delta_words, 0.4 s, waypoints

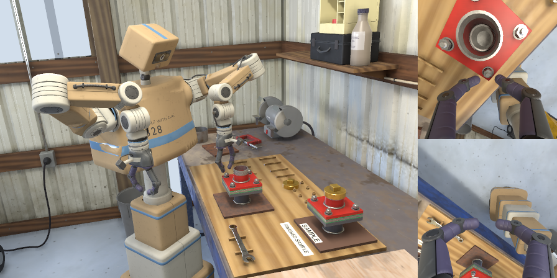R -229 498 1011, 0 100 0, -78 0 63, 24, tips 0 -21 130, 0 20 130. L 32 579 1366, 0 100 0, -64 0 -77, 25, tips 0 21 146, 0 -20 146. Base. Camera 740, -2 32 95, 100 7 0

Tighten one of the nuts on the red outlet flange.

R right 0 open 1t500500500i500500500 L down 2 open 1t500500500i500500500 B500500500
